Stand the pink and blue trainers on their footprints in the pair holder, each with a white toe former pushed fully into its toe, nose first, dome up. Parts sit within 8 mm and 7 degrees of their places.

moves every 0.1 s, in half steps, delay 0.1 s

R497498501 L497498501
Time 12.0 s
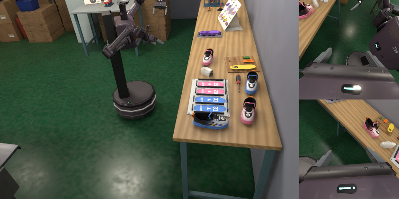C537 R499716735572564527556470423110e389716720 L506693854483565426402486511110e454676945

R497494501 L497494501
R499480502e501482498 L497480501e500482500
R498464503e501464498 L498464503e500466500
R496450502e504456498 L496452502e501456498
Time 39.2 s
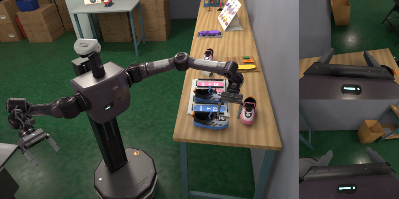C537 R366696422559564451461470413110e297696511 L584726495467564431410500543096e531675570

B500501500
B500507500
B500517500
B499529501
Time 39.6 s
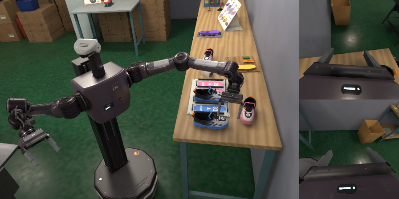C537 R366696422559564451461470413110e298696511 L584726495468564431410500543096e532675571

L505502507499500502500 B499541501
L505502507 B499550501
B499556501
B499558502
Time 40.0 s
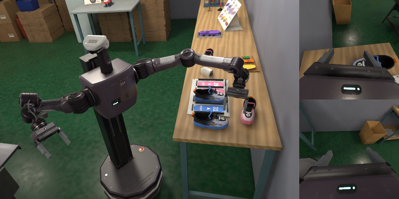C537 R379696434559564451461470413110e311696522 L597726507467564431409500543096e544675581

B499559501
B499557501
B499552501
B499545501
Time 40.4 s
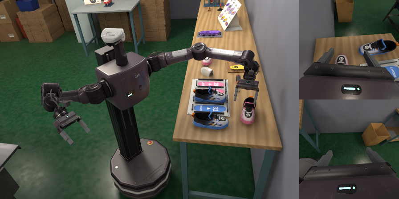C537 R400696451559564451462470413110e330696539 L617726525467564430409500542096e564675599

B499536501
B500525500
B500513500
hold
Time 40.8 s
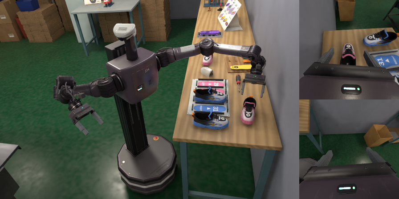C537 R413696462559564451462469413110e343696549 L630727537468564430409500542096e576675610

hold
hold
hold
L501502505
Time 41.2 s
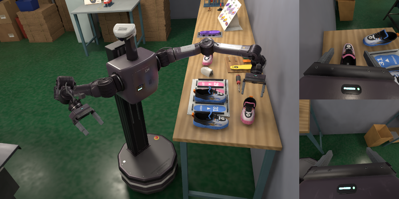C537 R412696462560564452462470413110e343696550 L630726536468564430409500542096e577674611

hold
hold
hold
L496504500
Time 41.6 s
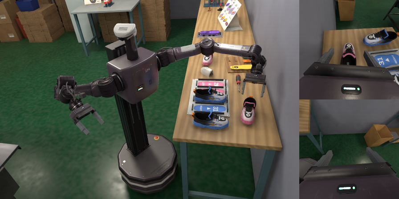C537 R413696462560564452462470413110e343696550 L630726537468564430409500542096e577675611

L495514497
L492530493e504516514
L490542490
L487552486
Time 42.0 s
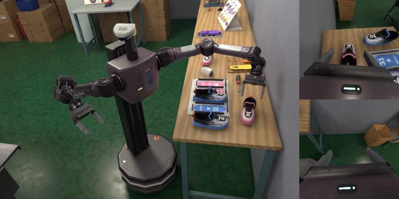C537 R413696462560564452462470413110e343696550 L629730536468564430409500542096e577676613

L487560483
L487560483
L487554483
L489546487
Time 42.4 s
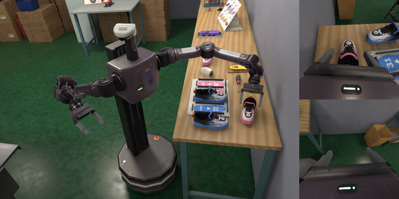C537 R413696462560564452462470413110e343696550 L627743532467564431409500542096e578683614

L491538488
L492530491
L493520492
L496512495
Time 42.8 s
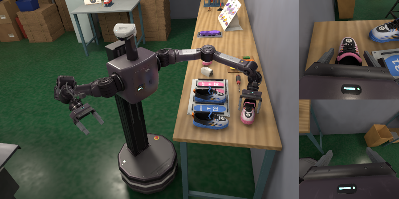C537 R413696462560564452462470413110e343696550 L625752529468564430409500542096e578688613

L497506498
hold
L497500501
hold
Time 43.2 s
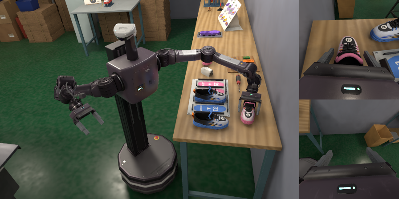C537 R413696462560564452462470413110e343696550 L625754528468564430409500542096e578689613

L499498502500500500460
L499498502500500500460
L497498501500500500460
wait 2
L499498502500500500460
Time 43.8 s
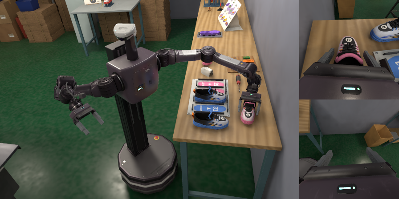C537 R413696462560564452462470413110e343696550 L625754528468564430409500542087e578689613

L499498502500500500468
hold
hold
hold
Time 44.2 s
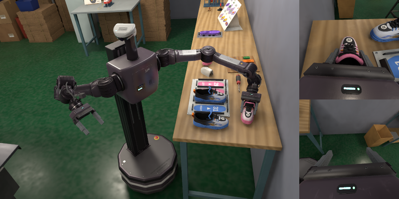C537 R413696462560564452462470413110e343696550 L625754528468564430409500542064e578689613

hold
hold
hold
hold
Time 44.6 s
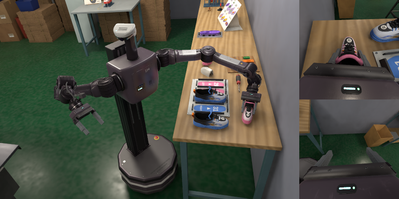C537 R413696462560564452462470413110e343696550 L625754528468564430409500542054e578689612

hold
hold
R499496502 L497498501
R499490502e499490497 L497492501e500494500
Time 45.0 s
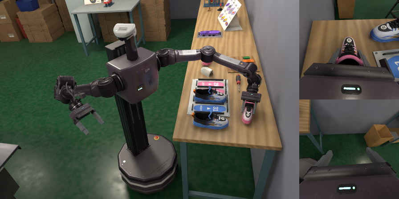C537 R413696462560564452462470413110e343696550 L625754528467564430409499542053e578689612

R499482502e501480498 L499482502e499482497
R497472501e500470500 L499468502e500472496
R496464502e499464497 L497460501e499466497
R496456502e498462492 L497452501e501462498
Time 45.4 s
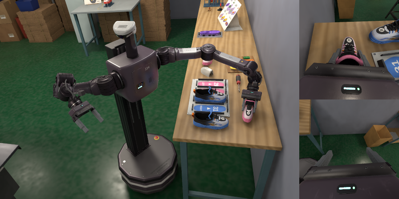C537 R413691462560564452462470413110e343692550 L625750528468564430409500542053e578686613

R499458502e498462492 L499456502e499464497
R499466502e499466495 L499464502e500468496
R497470501e499468497 L497468501e500470496
R497470501e501468498 L497466501e500470496
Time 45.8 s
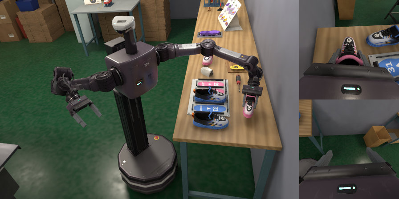C537 R413683462560564452462470413110e343684549 L625741528468564430409500542053e578678613

R497468501e499468497 L498466503e500470496
R499468502e499468497 L498468503e500470496
R499468502e499466497 L497466501e500468496
R499466502e499466497 L497464501e500466496
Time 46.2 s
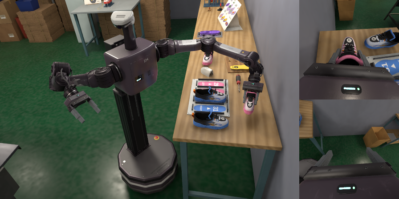C537 R413676462560564452462470413110e343677549 L625734528468564430409500542053e578671613

R496464502e500464496 L499462502e500466496
R496470502e499468497 L499468502e499468493
R497466501e499464497 L497464501e500466496
R499464502e499464497 L497464501e499466497
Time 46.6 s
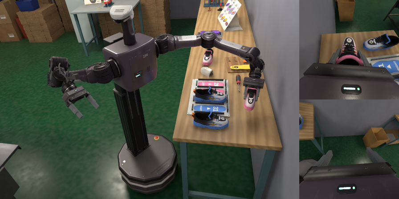C537 R413669462560564452462470413110e343670549 L625727528468564430409500542053e578664613

R499468502e499468497 L498466503e500470496
R497470501e499468497 L496468502e500470496
R497464501e499464497 L497462501e500464496
R496464502e499464497 L497462501e500464496
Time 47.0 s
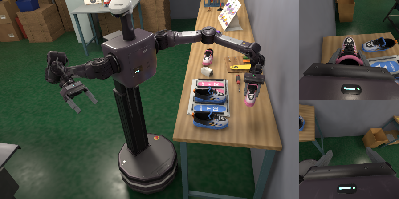C537 R413661462560564452462470413110e343662549 L625720528468564430409500542053e578656613

R498466503e499464497 L499462502e499466493
R499466502e499464497 L499464502e499466493
R499464502e499464497 L497464501e500466496
R497466501e500466496 L496464502e499468497
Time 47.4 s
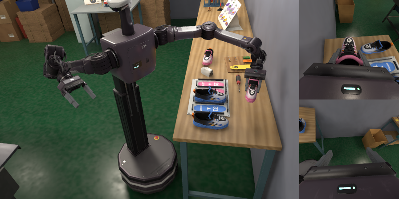C537 R413653462560564452462470413110e343655549 L625712528468564430409500542053e578648613

R496468502e499466497 L496464502e499468497
R496466502e499464497 L498464503e500466496
R499464502e499464497 L499464502e499464493
R499464502e500462496 L497462501e500464496
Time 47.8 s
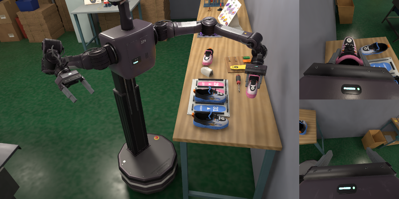C537 R413646462560564452462470413110e343647550 L625704528468564430409500542053e578641613

R497462501e500462496 L497460501e500464496
R496464502e499464497 L496462502e500466496
R496466502e499464497 L497464501e500466496
R497470501e501468498 L499468502e499470493
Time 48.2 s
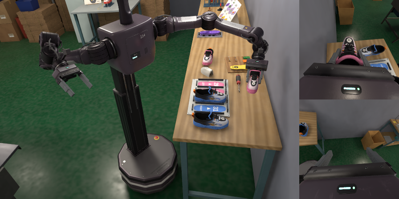C537 R413638462560564452462470413110e343639549 L625696528468564430409500542053e578633613

R499478502e500472500 L498476503e499476493
R499488502e502482501 L496486502e499484493
hold
L497498501
